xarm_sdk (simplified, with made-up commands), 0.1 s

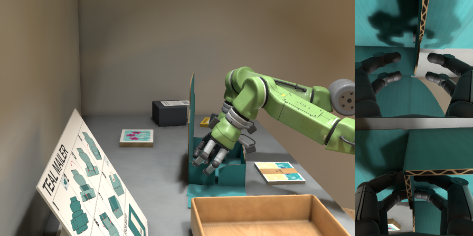R 542 -138 3, 27 4 -96, -14 99 0, 0, tips 19 -9 127, 18 6 127, -18 6 130, -18 -8 131. L 556 87 55, 58 7 -81, -14 99 -1, 40, tips 18 28 132, 18 -28 131, -18 -29 130, -18 29 130. Base. Camera 353 1311 517, 20 -94 -26, -98 -21 2
right.set_servo_cartesian([542.3, -138.0, 2.7, 179.9, 15.7, -172.1])
right.set_gripper_position(0)
right.move_thumb(18.9, -8.7, 126.9)
right.move_index(18.4, 6.3, 126.8)
right.move_middle(-18.4, 6.1, 130.5)
right.move_ring(-18.4, -7.9, 131.4)
left.set_servo_cartesian([556.2, 87.0, 55.3, -179.4, 35.6, -171.6])
left.set_gripper_position(271)
left.move_thumb(17.9, 28.4, 131.9)
left.move_index(18.4, -27.8, 130.5)
left.move_middle(-18.4, -28.9, 130.1)
left.move_ring(-18.4, 28.8, 130.5)
base.move(0.0, 0.0, 0.0)

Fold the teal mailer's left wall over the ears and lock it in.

right.set_servo_cartesian([538.8, -138.5, -12.5, 180.0, 16.1, -172.1])
right.move_thumb(18.8, 5.3, 119.9)
right.move_index(18.4, -14.8, 114.3)
right.move_middle(-18.4, -15.3, 113.0)
right.move_ring(-18.4, 15.2, 112.9)
left.set_servo_cartesian([557.1, 86.8, 54.4, -179.4, 35.5, -171.6])
left.set_gripper_position(274)
left.move_thumb(18.9, 28.2, 130.8)
left.move_index(18.4, -28.6, 130.4)
left.move_middle(-18.4, -28.9, 131.1)
left.move_ring(-18.4, 27.9, 130.5)
base.move(-0.1, 0.1, 0.0)
